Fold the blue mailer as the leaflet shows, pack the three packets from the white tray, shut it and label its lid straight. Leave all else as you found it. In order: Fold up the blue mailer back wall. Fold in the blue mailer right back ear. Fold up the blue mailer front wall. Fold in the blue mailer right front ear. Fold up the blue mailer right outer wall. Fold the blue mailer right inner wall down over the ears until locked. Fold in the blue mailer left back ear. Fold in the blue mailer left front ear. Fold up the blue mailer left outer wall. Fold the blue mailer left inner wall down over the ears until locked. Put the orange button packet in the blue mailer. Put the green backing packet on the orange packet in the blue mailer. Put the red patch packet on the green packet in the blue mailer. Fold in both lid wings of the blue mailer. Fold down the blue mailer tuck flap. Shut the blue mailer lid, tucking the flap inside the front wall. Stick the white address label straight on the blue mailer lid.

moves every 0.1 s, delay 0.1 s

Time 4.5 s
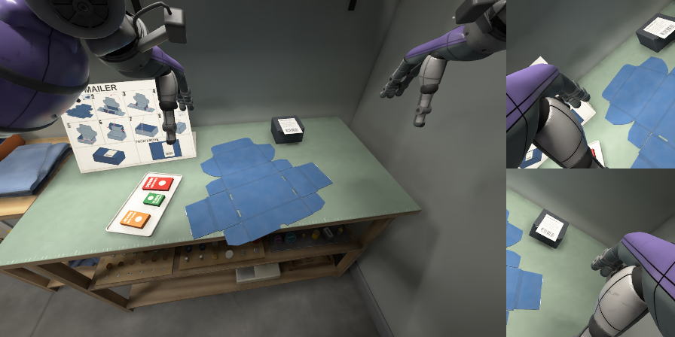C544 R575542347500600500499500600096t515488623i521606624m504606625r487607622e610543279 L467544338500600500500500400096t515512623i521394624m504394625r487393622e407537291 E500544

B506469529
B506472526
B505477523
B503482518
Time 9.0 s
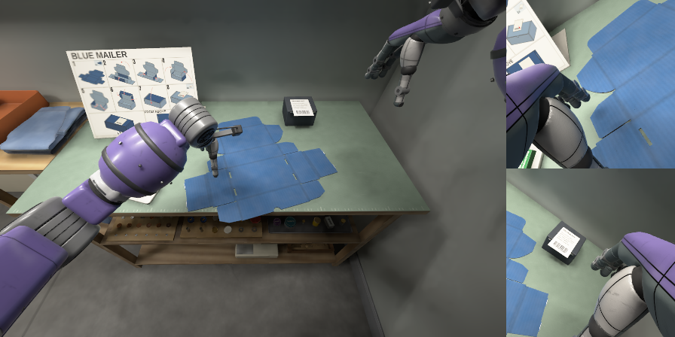C549 R567555361497600497490503599096t515488623i521606624m504606625r487607622e601550287 L472605355502600493525493403096t515512623i521394624m504394625r487393622e422573285 E500550

R450593540498487499500
R452591528499488497500
R457580517500488496500
R468558508501491497500
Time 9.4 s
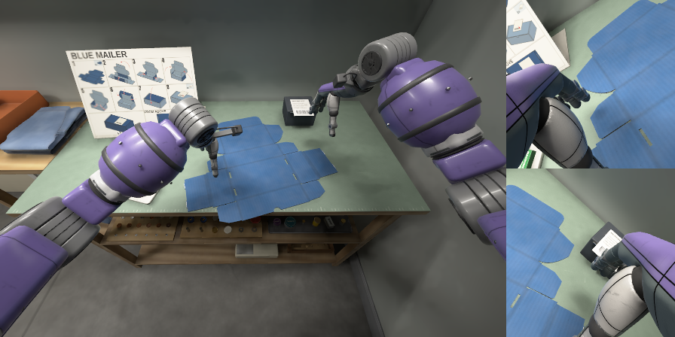C549 R546593376500600492471508595096t515488623i521606624m504606625r487607622e584563292 L472605355502600493525493403096t515512623i521394624m504394625r487393622e423573285 E500550

R482533502501495498500
R494513500
R499502500
L500500500
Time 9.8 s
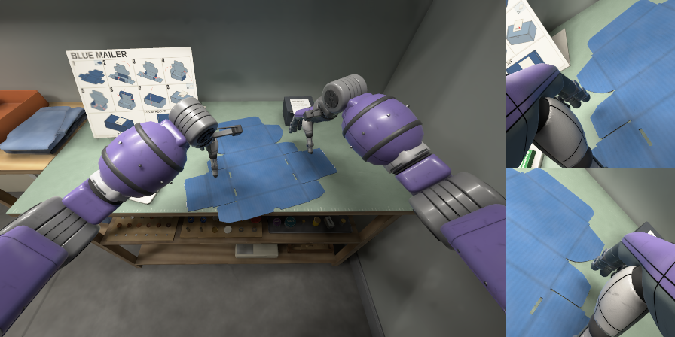C549 R540605377503600493465508593096t515488623i521606624m504606625r487607622e581566292 L472605355502600493525493403096t515512623i521394624m504394625r487393622e422573285 E500550

hold
R498504504 L499504504
R494518517501500500500 L496515514
R491531527 L493525521
